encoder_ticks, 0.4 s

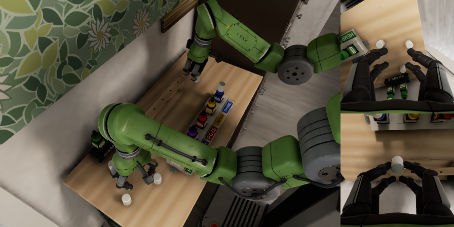R joints -10 -6 34 87 126 138 46, 494 -130 153, 13 0 -99, -2 100 0, 22, tips 18 -18 147, 18 20 147, -18 11 144, -18 -11 144. L joints 21 -2 19 99 110 159 -23, 426 328 139, 0 0 -100, 38 92 0, 42, tips 19 29 147, 18 -29 147, -18 -28 146, -18 29 146. Torso joints 839. Base. Camera 208 511 763, 32 -53 -78, -84 -54 2
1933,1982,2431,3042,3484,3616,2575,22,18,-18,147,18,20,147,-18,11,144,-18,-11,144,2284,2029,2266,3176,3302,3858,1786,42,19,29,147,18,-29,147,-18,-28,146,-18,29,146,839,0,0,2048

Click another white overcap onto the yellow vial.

1829,1816,2470,3192,3422,3685,2623,7,18,-15,145,18,16,146,-18,14,145,-18,-14,145,2283,2031,2264,3175,3304,3857,1789,42,18,29,147,18,-29,147,-18,-29,146,-18,28,147,839,0,0,2048
